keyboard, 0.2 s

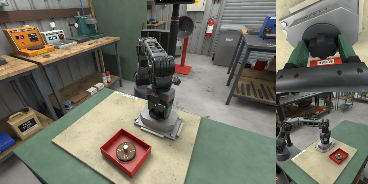R 78 366 437, 0 100 0, 77 0 -64, 65. Base. Camera 454, -2 54 84, 100 3 0

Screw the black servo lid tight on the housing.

> q24
